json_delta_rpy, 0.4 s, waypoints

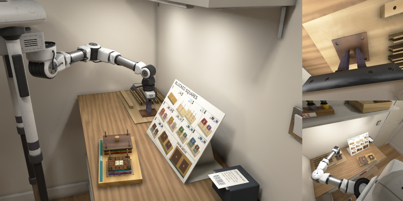R 744 -117 29, 1 1 -100, 29 96 1, 20. Base. Camera -34 -1385 702, 49 78 -38, 85 -53 0

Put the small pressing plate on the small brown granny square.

{"arm": {"position": {"x": -22.2, "y": -17.9, "z": 41.5}, "rotation": {"roll": -0.6, "pitch": 1.1, "yaw": -0.5}, "grip": 0.00}, "base": {"forward": 0.1, "left": 0.0, "turn_left": 0.0}}
